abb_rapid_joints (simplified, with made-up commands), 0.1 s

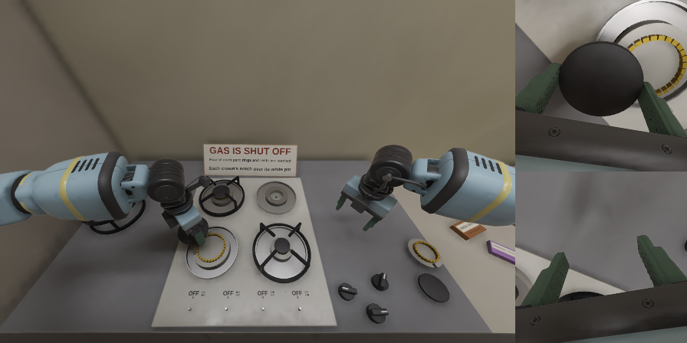R joints 98 57 -86 112 -100 85 -75, 457 -284 95, 3 0 -100, -77 -64 -3, 78. L joints 105 45 -99 116 80 -80 24, 425 190 76, 1 0 -100, -74 -68 0, 86. Torso joints 454. Base. Head 0 44. Camera 168 0 554, 73 0 -69, 0 -100 0
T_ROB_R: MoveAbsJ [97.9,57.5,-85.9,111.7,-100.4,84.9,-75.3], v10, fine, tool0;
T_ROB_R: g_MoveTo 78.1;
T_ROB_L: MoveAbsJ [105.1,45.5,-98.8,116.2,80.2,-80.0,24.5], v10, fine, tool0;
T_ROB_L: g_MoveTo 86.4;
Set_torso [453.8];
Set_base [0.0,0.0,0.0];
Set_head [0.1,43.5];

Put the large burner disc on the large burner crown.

T_ROB_R: MoveAbsJ [96.8,66.7,-86.6,113.1,-99.9,82.6,-90.0], v400, fine, tool0;
T_ROB_L: MoveAbsJ [105.3,41.9,-98.2,119.7,80.2,-81.5,31.4], v300, fine, tool0;
T_ROB_L: g_MoveTo 72.3;
Set_base [0.0,-0.1,0.0];
